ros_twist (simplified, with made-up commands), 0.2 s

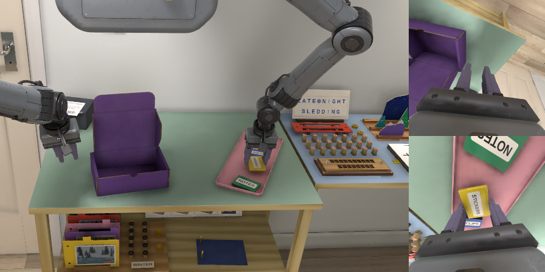R 198 -422 36, 17 -1 -98, 13 99 1, 52. L 123 172 141, 35 -14 -92, -4 99 -16, 28. Base. Camera -1019 105 870, 83 -23 -50, -22 -97 8

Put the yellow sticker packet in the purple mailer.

right_twist: {linear: {x: -0.025, y: 0.110, z: 0.083}, angular: {x: 0.00, y: 0.00, z: 0.13}}
right_gripper: {position: 0.052}
left_twist: {linear: {x: 0.000, y: 0.000, z: 0.000}, angular: {x: 0.00, y: 0.00, z: 0.00}}
left_gripper: {position: 0.028}
cmd_vel: {linear: {x: 0.000, y: 0.000}, angular: {z: 0.00}}
